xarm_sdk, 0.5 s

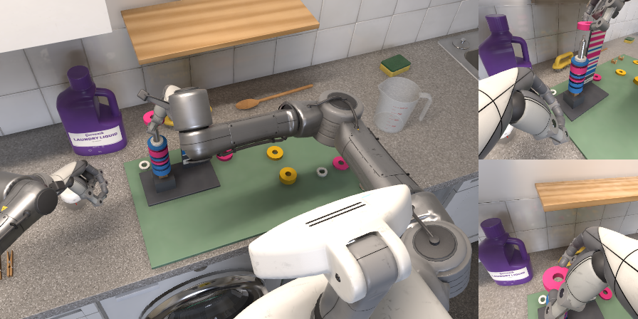R 690 82 286, 32 47 -83, 82 -57 0, 25, tips 15 22 122, 17 77 124, 7 49 67, -12 47 60. L 596 241 184, -23 -53 -82, -92 40 0, 0, tips 18 -43 122, 20 -56 123, 7 -47 73, -10 -44 65. Camera -78 221 1054, 57 -28 -77, -41 -91 3
right.set_servo_cartesian([690.4, 81.9, 286.5, -179.9, -34.4, 55.4])
right.set_gripper_position(205)
right.move_thumb(15.0, 22.0, 122.1)
right.move_index(17.1, 77.4, 123.8)
right.move_middle(6.6, 49.0, 67.5)
right.move_ring(-11.5, 47.1, 59.9)
left.set_servo_cartesian([595.7, 241.5, 183.7, 180.0, -35.2, -113.4])
left.set_gripper_position(0)
left.move_thumb(18.4, -42.8, 121.5)
left.move_index(20.4, -55.7, 123.2)
left.move_middle(7.2, -47.0, 73.4)
left.move_ring(-10.5, -44.3, 65.4)

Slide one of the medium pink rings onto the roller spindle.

right.set_servo_cartesian([695.4, 81.5, 285.2, -180.3, -34.9, 55.6])
right.set_gripper_position(82)
right.move_thumb(15.8, 29.1, 120.7)
right.move_index(18.1, 69.9, 122.0)
right.move_middle(6.6, 48.1, 68.0)
right.move_ring(-11.6, 47.2, 60.0)
left.set_servo_cartesian([595.1, 241.0, 184.1, 180.0, -35.2, -113.4])
left.set_gripper_position(5)
left.move_thumb(18.4, -43.8, 121.6)
left.move_index(20.0, -53.3, 122.2)
left.move_middle(7.1, -47.0, 74.1)
left.move_ring(-10.5, -44.4, 66.0)
